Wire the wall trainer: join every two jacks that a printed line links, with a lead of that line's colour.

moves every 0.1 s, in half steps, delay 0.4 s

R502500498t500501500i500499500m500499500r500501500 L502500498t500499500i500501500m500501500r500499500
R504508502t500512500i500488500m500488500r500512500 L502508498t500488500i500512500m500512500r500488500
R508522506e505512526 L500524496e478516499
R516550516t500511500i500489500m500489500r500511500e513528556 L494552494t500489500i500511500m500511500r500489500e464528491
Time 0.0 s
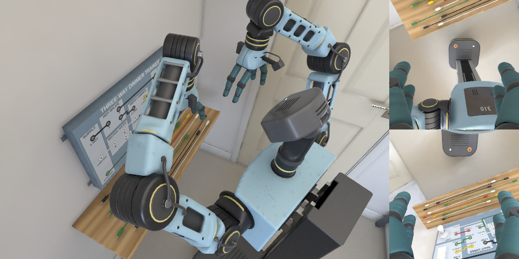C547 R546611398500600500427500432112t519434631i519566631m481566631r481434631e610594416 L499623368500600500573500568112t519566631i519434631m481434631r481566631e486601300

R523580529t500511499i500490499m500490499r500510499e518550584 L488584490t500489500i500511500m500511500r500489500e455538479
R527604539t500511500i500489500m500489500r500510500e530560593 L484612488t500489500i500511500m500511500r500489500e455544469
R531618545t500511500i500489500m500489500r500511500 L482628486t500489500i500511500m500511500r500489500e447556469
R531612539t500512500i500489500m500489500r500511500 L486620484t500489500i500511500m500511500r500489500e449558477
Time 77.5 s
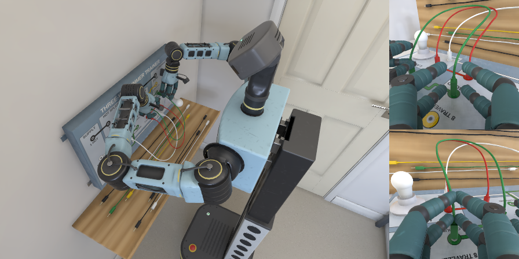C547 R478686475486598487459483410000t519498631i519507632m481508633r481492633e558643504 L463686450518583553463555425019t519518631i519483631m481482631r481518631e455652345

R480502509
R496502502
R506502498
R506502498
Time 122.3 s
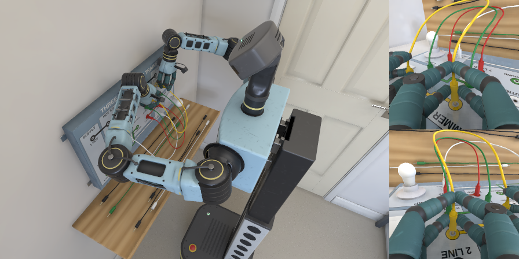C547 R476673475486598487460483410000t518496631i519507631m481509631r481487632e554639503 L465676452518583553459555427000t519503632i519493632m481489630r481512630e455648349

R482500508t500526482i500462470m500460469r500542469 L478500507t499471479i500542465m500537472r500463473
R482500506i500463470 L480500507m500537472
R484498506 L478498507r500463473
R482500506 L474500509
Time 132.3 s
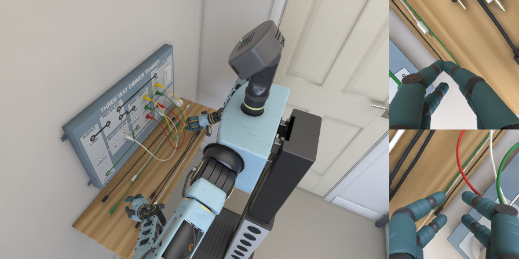C547 R505740477417554512446427457020t518482631i519518631m481518631r481482631e584650503 L448739361447567552507564424000t519488632i519478639m481485638r481514638e485654274

Rt500507501i500499502m500498502r500501502 Lt500485487i500511500
Rt500522500i500502506m500497505r500501505 Li500510500r500501500
Rt500539494i500494507m500496508r500506507 Lt500486487i500509500
Rt500546485i500493506m500494507r500509506
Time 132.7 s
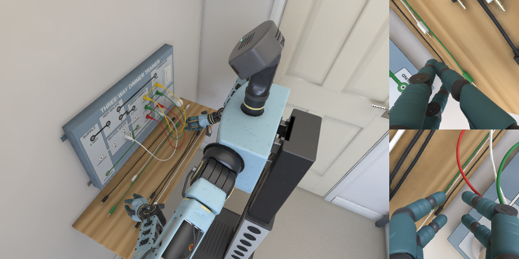C547 R505740477417554512446427457020t518482631i519518631m481518631r481482631e584650503 L448739361447567552507564424000t519481629i519470641m481489640r481510639e485654274

Rt500534485i500492503m500494504r500506504 Lt500486486i500514499
Rt500524486i500489500r500504501 Lt500488488
Rt500516489i500484499r500504500 Li500511500
Rt500514490r500501500 Li500512499
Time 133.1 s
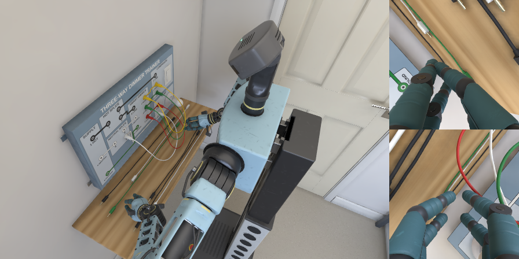C547 R505740477417554512446427457000t518508631i519519638m481516637r481484637e584650503 L448739361447567552507564424000t519481628i519470641m481490640r481510639e485654274

R500500500t500513491i500482499 Lt500488489i500508500
R492510504i500483499 L494510504t500489489i500507500
R480522509i500484499e482518500 L482522510t500489490i500508500
R458542519i500483499e466536497 L458544519i500508500
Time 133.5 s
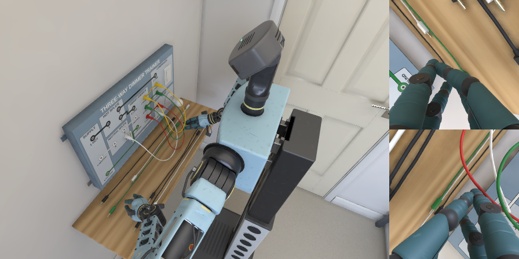C547 R505740477417554512446427457000t518519629i519530641m481511640r481490639e584650503 L448739361447567552507564424000t519481627i519470641m481490640r481510639e485654274

R437558528e456550493 L437558530t500490491i500507500
R425556534t500514491e448550491 L425556536
R425544534 L425542536t500491492i500506500
R441528529i500484499 L441526529
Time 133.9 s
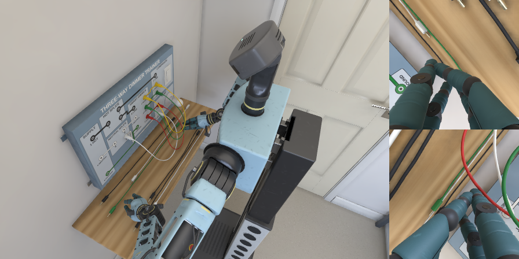C547 R503742478417554512447427457000t518518630i519529641m481511640r481490639e582651503 L446742362447567552507565424000t519481625i519469641m481490640r481511639e485655275

R462518519 L462518519
R480512509t500513490i500485499 L482514510i500506499
R494512504r500501500 L494514504
R508510496t500512489i500486499 L506510496t500492493i500507499r500498500
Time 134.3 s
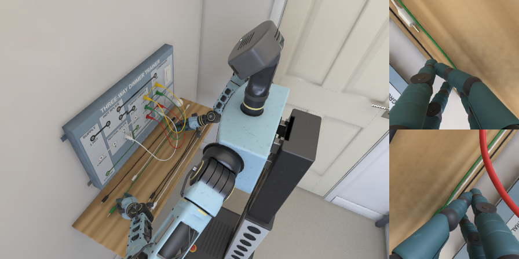C547 R489752484417554512447427457000t518518630i519529641m481511640r481490639e573660502 L433751368447567552507565424000t519481625i519469641m481490640r481511639e481666283

R524508491t500513488r500498501 L518506490i500508499r500498500
R547504479t500514488i500487499r500495501 L536502481i500509499
R567500470t500516486i500488499 L555500473t500491494i500512499r500503501
R581498462r500492502 L567498468t499490494r500506501e519482474
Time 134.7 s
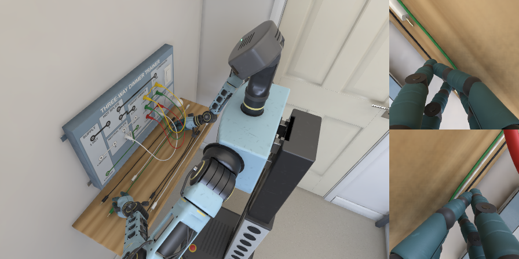C547 R487754485417554512447427457000t518518630i519529641m481511640r481494639e571661501 L430753369447567552507565424000t519480624i519469641m481490640r481509639e480668284

R587500458t500517487i500487499r500491502 L571498466t499489494
R585500458i500486499r500491502 L569498466t500489493i500513500r500506501
R581500460t500517488r500489502e528496499 L569502468t500489493i500514500r500506501
R569500468t500517488i500484499r500489502e522496499 L567502468i500516500r500508502
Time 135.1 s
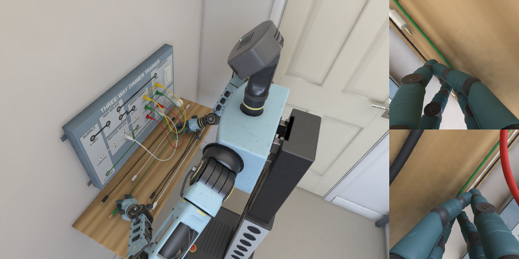C547 R496754481417554512446427457000t518518628i519528641m481511640r481495639e575661501 L438754365447567552507564424000t519479625i519470640m481490640r481506639e483667281

R551500477r500488502e520498499 L567500468t500489493i500516500
R528494489t500517487r500489502e520496499 L555500473r500509502
R512486496t500518487r500488501e520492501 L541500479
R502476502t500516489i500482499r500491501 L520494489i500516500r500508501
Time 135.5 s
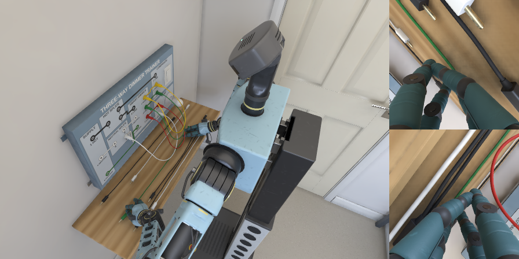C547 R509754474417554512446427457000t518519629i519530641m481511640r481492639e581661501 L449754360446567552507565424000t519477626i519466641m481490640r481507639e486664277

R496468504r500491501 L506486494t499490493
R494472504 L496476500t499490492i500517500r500509502
Rt500515489r500497500 L494470502t500489492r500507501
Rt500515490r500505499 L496474504t500489492r500499500
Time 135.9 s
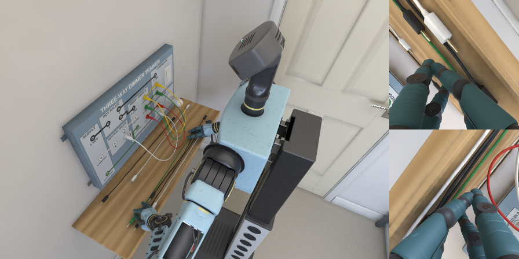C547 R512753473417554512446427457000t518520629i519530641m481511640r481488640e584660501 L457753357447567552507565424000t519477626i519465641m481490640r481508639e488662275

Rt500514489i500483499r500507499 L498484502r500495499
R502498500t500513489 Lt500491493i500516499
Ri500484499 Lt500491494i500515499
Rt500514487i500485499r500502500 Lt500492494
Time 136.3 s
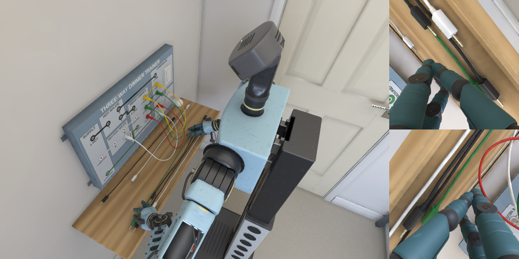C547 R511749473417554512446427457000t518519629i519530641m481511640r481484640e585658501 L456749357447567552507564424000t519477627i519465641m481490640r481516641e488659274

Li500516498r500499500
R502500504t500512488 L502500504t500494495i500516499
R502500516500500498500t500511489i500485499 L502500516t500494495i500517499
R501498540500500496500t500511489i500481499 L501500538t500494494i500518499
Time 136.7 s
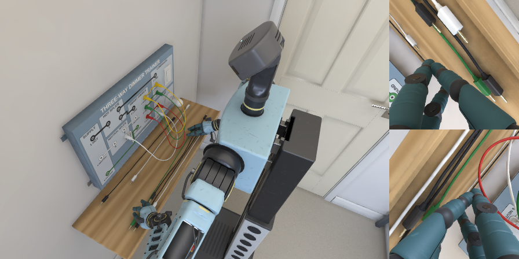C547 R511749473417554512446427457000t518519629i519530641m481511640r481489640e586657501 L456748357447567552507564424000t519477627i519465641m481490640r481511640e488658274

R500498568500500494500t500512488 L502498568t500493493i500516500
R502498594500500494500t500512488i500489499 L502498592i500517500
R501498608498500492500i500487499 L501498608i500515500
R501498616498500492500t500513487i500490499 L503498614i500514500e478574565
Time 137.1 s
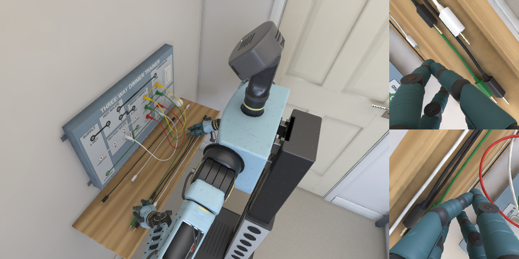C547 R511749476417555512446428457000t518518627i519528641m481511640r481490640e586656501 L456749359447567552507564424000t519477626i519466640m481490640r481510640e487660275

R501498618498500490500i500488499 L503498616t500492493i500513499
R501496618500500490500t500512489i500492500 L503498616t500493493i500513499
R501496618500502490500i500488499 L503498616i500512499
R495498614500502492500t500511490i500492500 L497500612i500512499
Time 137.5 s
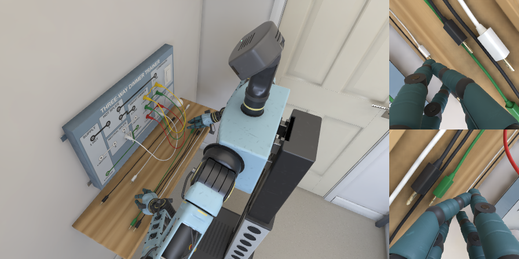C547 R511749492420559511443430457000t518517627i519527641m481511640r481490640e591651502 L455749376446567552507564424000t519478626i519466641m481490640r481510640e485672282

R483502608500502492500 L483504604500500500500i500513498
R468508591t500510490i500494500 L468510587t500493495i500512498
R452514567t500511490i500491500 L454514563t500494495
R451516541 L453516539i500511499e481506546
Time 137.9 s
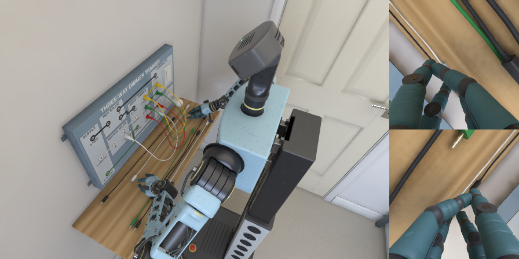C547 R510749512423563511439433458000t518517626i519528641m481511640r481490640e592649502 L456749396446567552507564424000t519478625i519467640m481490640r481510640e482683296

R459514521t500511491 L459514521
R476512509 L474512509t500495495
R490512504r500498500 L490512502i500510500
R502510500500500500500t500511492i500491499r500498500 L502510496t500495494
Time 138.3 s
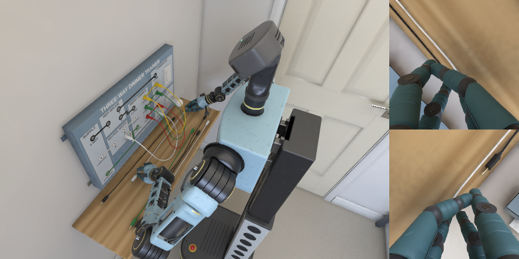C547 R504751525424565511438434458000t518517625i519529641m481511640r481490640e585652503 L449751408446567551507564424000t519477625i519468639m481490640r481510640e480688308

R514508492r500498500 L516508490t500495494r500501500
R530504485r500495501 L534504483
R549500475i500491498 L557502471t500493494r500503500
R565500468t500511492i500489499 L573500462t500491494i500511500r500505501
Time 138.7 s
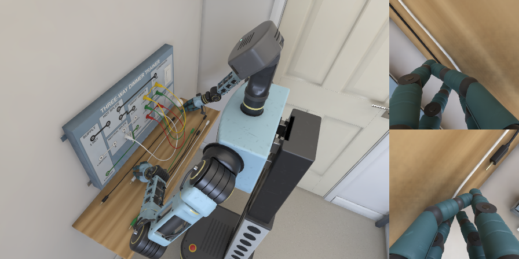C547 R501753527424565511438434458000t518517625i519529641m481511640r481493639e581654503 L446753410446567552507564424000t519478624i519468640m481490640r481509640e479688310

R575498464t500512493i500486498r500493502 L583500456t499490494i500512500
R577498462t500513493i500486499r500492502 L585500456t499489494i500513500r500505501e529500463
R577498462t500513492i500482498r500490502 L583500456i500514500r500506501e527500467
R575500462i500484499r500489502 L573500462t500489493i500515500
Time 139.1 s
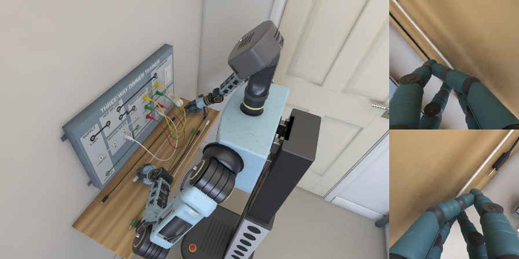C547 R506754524424565511438434458000t518519624i519529640m481511640r481495638e583653503 L452754407447567552507564424000t519479623i519469640m481490640r481506638e481689308

R573500462t500512491i500479498r500489502 L555500469t500489492i500517500r500509502
R567500466t500512491i500481499 L537496479r500510502
R553500473t500512491i500479499 L516490488i500517500
R534496485t500513491i500480499 L502482496t500489492r500510502
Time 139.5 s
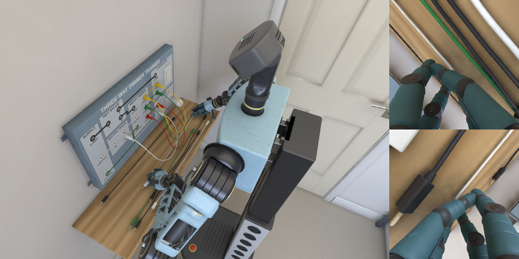C547 R518754518424565511438434458000t518522626i519531640m481511640r481494639e591650502 L466754400447567552507564424000t519477625i519466640m481490640r481506638e486689302

R516490492 L494472500i500518500
R502480498r500489502 L492470500i500517500
R496470502r500489501 Lt500487490i500518500r500504501
R494468500t500514490i500478499r500489501 L498488500r500497500
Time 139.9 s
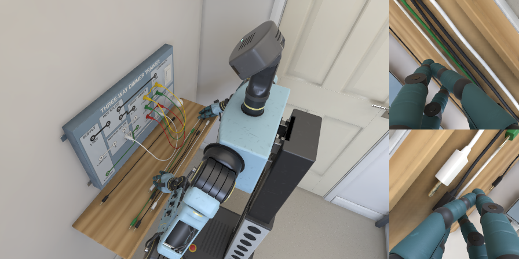C547 R528754513424564511438434458000t518522626i519533641m481511640r481493639e596647501 L472753397447567552507564424000t519476626i519465641m481490640r481509639e488689299

Rr500501500 Lt500488491i500517500r500495499
R498488498t500512491i500479499r500507499 Lt500490492i500516499r500495499
R500496498500500500500t500510492r500509499
Ri500477498r500505499 Lt500491493i500517498
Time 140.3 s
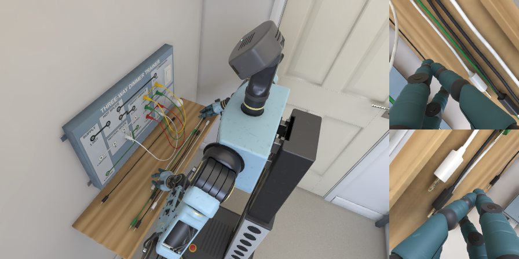C547 R529751513425565511437434458000t518523627i519534641m481511640r481483641e598645500 L470749398447567551507564424000t519476626i519464641m481490640r481516641e487688298

R500498498t500510493i500479498r500503499 Li500517498
Li500518498
R490498492t500510492 L492500492
R478498485500500502500t500508493i500480498 L478500485502500502500t500493493i500517499
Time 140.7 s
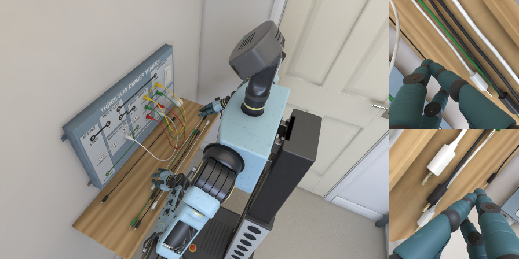C547 R528749513425565511437434458000t518523627i519534641m481511640r481488640e599643499 L470748398446567552507564424000t519475626i519464640m481490640r481511640e487688298

R455498473500500504500i500479498 L453502473504500504500i500523498
R435500460500500506500t500508491i500481499 L429502462506500506500i500518499
R417500450502500506500t500510489i500480499 L413504454506500506500t500493493i500519499
R409500444502500506500t500509491i500483500 L403502448508500508500t500493492i500516500
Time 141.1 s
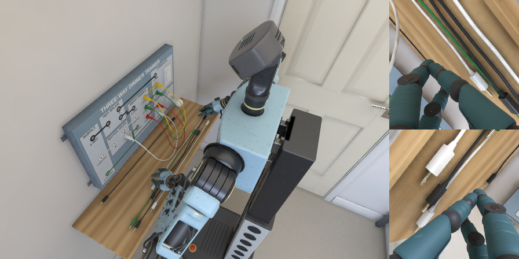C547 R527749513425565511437434458000t518523627i519534641m481511640r481489639e599644500 L469748397446567552507564424000t519475625i519465640m481490640r481511640e487687297

R405498442502500506500i500482499e448532511 L399502445508500508500i500517500e483458470
R405498442502500506500t500509492i500484499 L399502445508500508500t500493493i500514500
R405498444502500506500i500485498 L399502445508500508500i500512499
R405500446502500506500t500509492 L399504447508500508500t500493493
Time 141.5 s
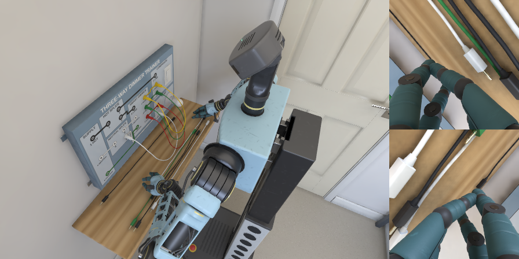C547 R514749506422562511440432458000t518522626i519532641m481511640r481489639e594648501 L456749391444563554505567426000t519476625i519466640m481490640r481511640e485682292

R405504458500500506500 L399504457508500508500i500511499
R405508474500500506500t500508493i500483497 L403508474506500506500i500511499
R416514496 L412510494t500494494i500510499
R430516510t500507493i500488498 L428512512
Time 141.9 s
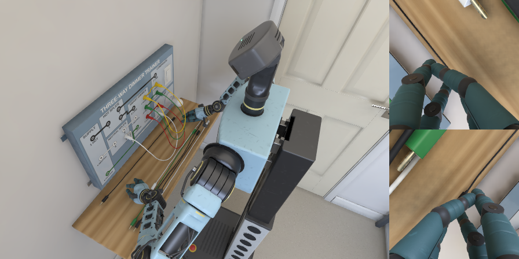C547 R500749498421560512442431457000t518521625i519532641m481511640r481489639e587652502 L441749383442559556502570429000t519478625i519467640m481490640r481511640e483677289

R452516517i500489499 L450512517i500510499
R470512515t500506493 L468510515t500494495
R486512508i500489500r500502500 L484512508i500510499
R496512502r500501500e482506498 L496512502
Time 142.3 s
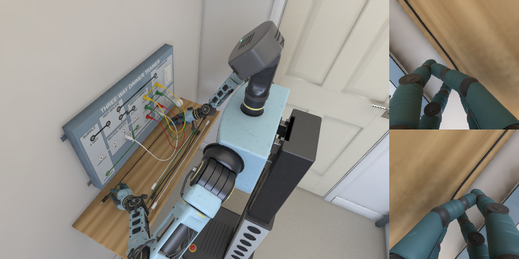C547 R483751494419557511444429457000t518522625i519531639m481511640r481489639e574660502 L423751380440555558499572431000t519478624i519468640m481490640r481511640e481677290

R510510496t500507494r500499500 L510510496i500510499
R522506491r500496501 L520506489r500501500e508500492
R545504479 L541504479e515494480
R563502470 L557500471t500492495i500511499r500503501e521490469
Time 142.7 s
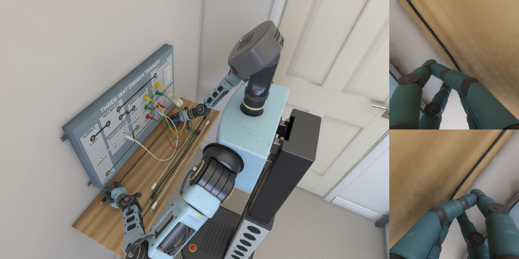C547 R479753496419557511444429457000t518521624i519531640m481511640r481493639e571662501 L419753382440555558499572431000t519478624i519468639m481490640r481510639e480678293

R577500464t500509494i500488499r500492502 L571500466t499491495i500512499r500503501e527490463
R583500462t500510494i500486499r500490502 L575498464t499490494i500513500r500505501e529488461
R585500460t500511493r500489502 L575500462t500490494i500515500r500507502e529486463
R583500460t500511493i500485500r500489502 L575500464t500490493r500508502e529484467
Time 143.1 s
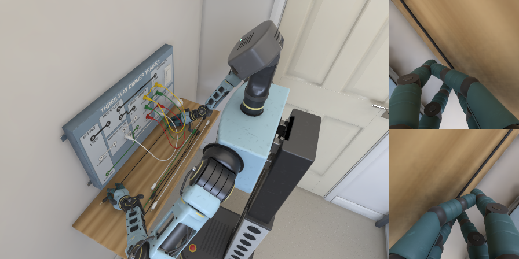C547 R483754494419557512444429457000t518521624i519531640m481511640r481496638e571661501 L423754380440555558499572431000t519478624i519469639m481490640r481506638e481679292

R581500462t500512492i500483500 L575500462i500517500r500508502e527482469
R577500464 L575500464t500490493r500507501e525482471
R565502470i500481499 L573500464i500520499r500511502e523482471
R549500477r500489503 L571500466t500489492i500518500r500511502e521484475
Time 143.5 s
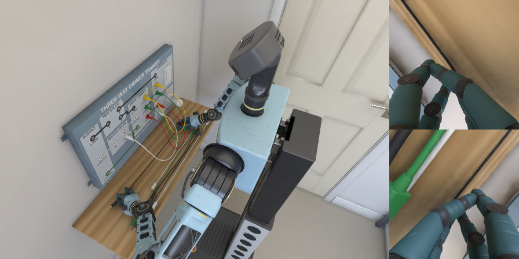C547 R496754488419557512444429457000t518522625i519532640m481511640r481495638e578660502 L435754374440555558499572431000t519476625i519466640m481490640r481506639e486677286

R528494489t500512491 L559500471i500519500r500510502e517486480
R510486496i500480499r500488503 L543500477i500519500e510490488
R500476502r500485502 L522494487i500519500
R496468504 L506486494r500508501
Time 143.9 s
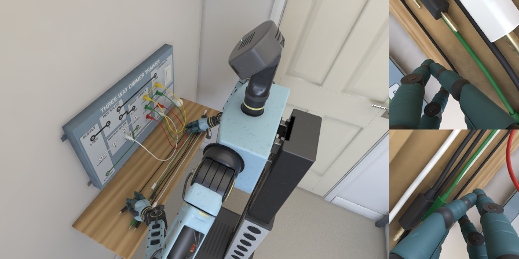C547 R508754482419557512444429457000t518523626i519533641m481511640r481494638e584658501 L448754368440555558499572431000t519476626i519465640m481490640r481508639e491673280

R496472504t500512491i500479499r500489501 L498476498i500518500
L494470502r500507501
Rr500501500 L496474502i500518500r500501500
Rt500511492i500480498r500507499 Lr500496499
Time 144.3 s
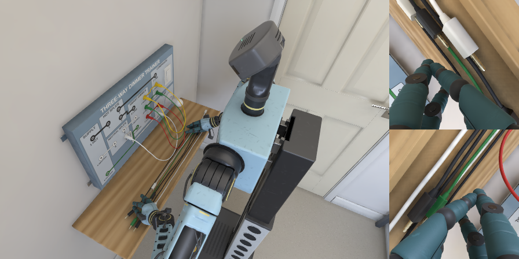C547 R509752481419557511444429457000t518523626i519534641m481511640r481488640e586657501 L453753365440555558499572431000t519476626i519464641m481490640r481510640e492671278

Ri500480498r500508499 Lt499489492i500517500r500494499
Rt500510492r500507499 Li500517499
Rt500509493r500505499 Lt500490492
Rt500508493i500479498 Lt500491493
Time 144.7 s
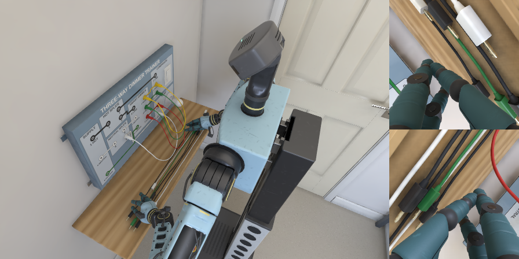C547 R509749482419557512444429457000t518523626i519535641m481511640r481481641e587654502 L453749365440555558500572431000t519476626i519463641m481490640r481516641e491668277

R506496498t500508492i500481499 L504494498t500492494i500518498
R512486494t500509491i500480499 L512486494
R522474493498502496500t500508491i500482500 L518474488498496498500
R530462491494508488500t500508492i500481499 L524462483494492488500t500493494i500517498
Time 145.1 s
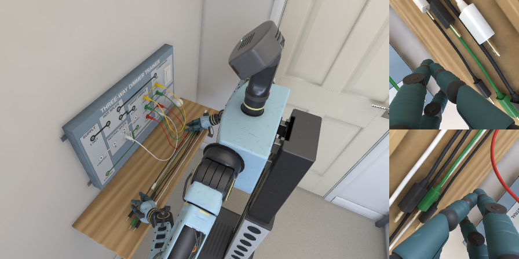C547 R509749482419557512444429457000t518524626i519534640m481511640r481489640e587654502 L452749365440555558499572431000t519475626i519464641m481490640r481511640e491668277

R532458495491514478500i500483499 L525458479489486478500i500518498
R528460499487518470500i500485498 L519460478485482470500t500494494i500520499
R522466501485520466500t500509492i500486498 L512466482483480466500t500493492i500518499
R516468502483522466500t500508493i500485498 L506470484481478464500t500493493
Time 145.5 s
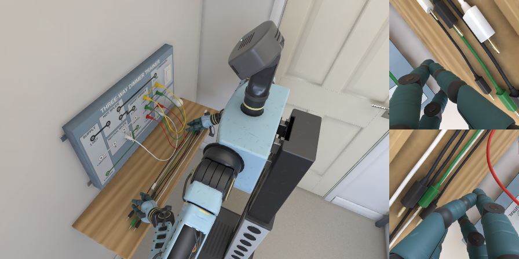C547 R512746481420559512442430459000t518522626i519533641m481511640r481490640e591651501 L455746364440557556502572430000t519475626i519465640m481490640r481511640e491665275

R514472502485520466500i500486498 L506474486481480466500t500493493i500517500
R514476502485518468500i500487498 L506476486483482468500t500493493i500516500
R512480500487516474500t500507494 L506480488487486472500t500493492
R510486500491512480500 L506486492491488480500t500493492
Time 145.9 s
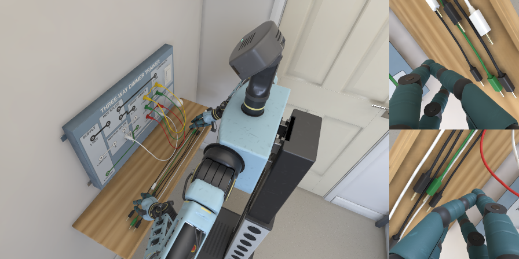C547 R516741481432572515428438470000t518522625i519532640m481511640r481490640e596646501 L457740361445570546520564426000t519476625i519466640m481490640r481511640e489659273

R508490498494508488500t500506494i500488499 L504492494494492486500t500493493i500515499
Ri500488500 Li500516498
R502498500498502498500t500505493 Li500513498
Rt500505494 Lt500493493i500515497
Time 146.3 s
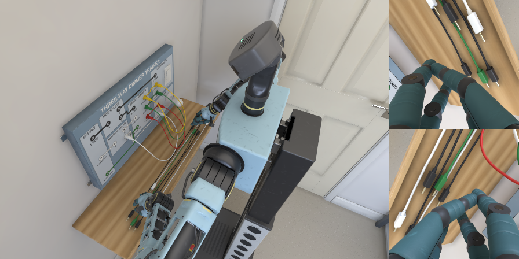C547 R518737482447584515415450483000t518523624i519532639m481511640r481490640e599642500 L458737359455583534538552423000t519478625i519467640m481490640r481511640e487655273

Li500511499
hold
Lt500494494
Rt500507495 Lt500503502i500504501m500493501r500507501
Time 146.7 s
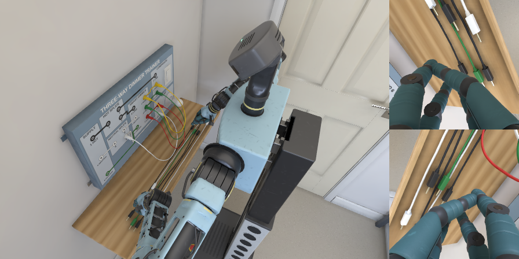C547 R518736482451586514413453486000t518521624i519531640m481511640r481490640e599641500 L458736358458585531542549423000t519478624i519469640m481490640r481511640e486654273

Lt500525513i500487500m500475501r500525501
Ri500490499 Lt500553517i500468495m500456496r500543496
Lt500576506i500461490m500452491r500547491
Lt499568494m500464490r500535490
Lt499541490i500485494
Rt500506495i500489499 Li500495497r500509496
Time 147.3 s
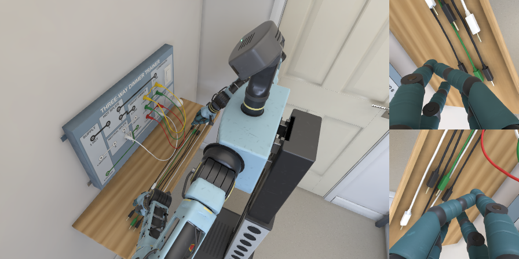C547 R518736482451586514413453486000t518521624i519530640m481511640r481490640e599641500 L458736358458585531542549423012t519492632i519464640m481477641r481523641e486654273

Lt500504498i500500499
Rt500506496i500490498 Lt500500499
Rt500496503i500497500m500507501r500492501 Lt500499500i500501500
Rt500473513i500514500m500525501r500475501 Lt500499500i500501500
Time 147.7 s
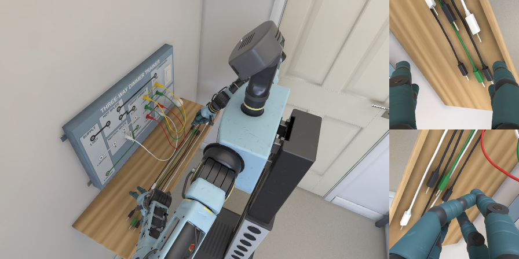C547 R518736482451586514413453486000t518521624i519530640m481511640r481490640e599641500 L458736358458585531542549423112t519565633i519432632m481437633r481562633e486654273

Rt500443516i500532495m500543496r500457496 Lt500499500
Rt500422505i500539491m500547491r500453491 Li500501500
Rt500437495m500535490r500465490 Lt500499500
Rt500465492i500515494r500480493
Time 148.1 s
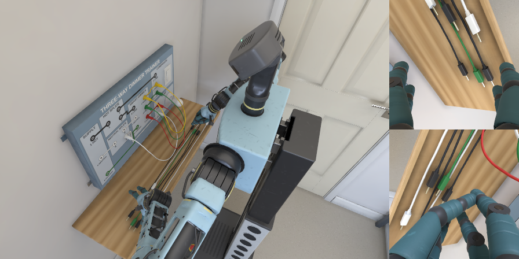C547 R518736482451586514413453486000t518520625i519530639m481512640r481489640e599641500 L458736358458585531542549423112t518568631i519432631m481434631r481566631e486654273

Rt501485494i500505497m500509496 Lt500499500i500501500
Rt501495498i500500499
Rt500503498i500494499m500497499r500503499 Lt500495500i500505500m500505500r500495500
R502498498500500498500t500512500i500487500m500488500r500511500 L502500498498498500500t500488500i500512500m500512500r500488500
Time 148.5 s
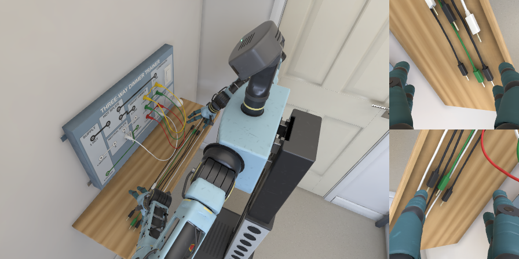C547 R518736482451586514413453486103t518446637i519565633m481557635r481443635e599641500 L458736358458585531542549423112t518567631i519433631m481434631r481566631e486654273

R502500498498502498500t500512499i500488500 L500500498498498498500m500512500r500488500
R500500500498506496500t500508499i500489500m500489500r500511500 L500502498498494494500t500490500i500511500m500511500r500489500
R500502500496510494500t500508499i500490499m500489499r500510499 L498504498498492492500t500490500i500510500m500511500r500489500
R500502500494512492500t500510500i500489500m500489500r500510500 L496506498496490490500t500489500i500511500m500511500r500489500
